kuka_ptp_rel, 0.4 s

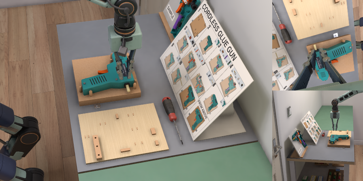R joints 22 29 15 92 -8 60 -94, 542 -104 943, 1 0 -100, -100 2 -1, 14. Torso joints 293. Base. Camera 338 -1027 1880, 17 66 -73, 97 -23 3

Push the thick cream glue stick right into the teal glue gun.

PTP_REL {A1 0.26, A2 -6.29, A3 0.88, A4 2.17, A5 1.40, A6 4.38, A7 0.14}
GRIP(69.5)
